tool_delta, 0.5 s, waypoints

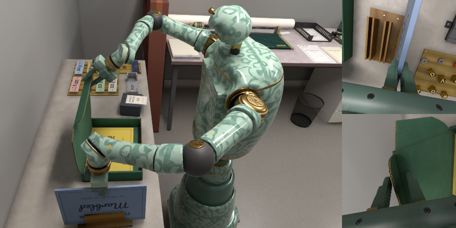R -300 676 1011, -77 64 -8, 63 77 6, 30. L -160 797 545, 0 100 1, 13 1 -99, 8. Base. Camera 1823, 6 63 77, 100 -9 0

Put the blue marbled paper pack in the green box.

R588486486483497502506 L545478424500500513493
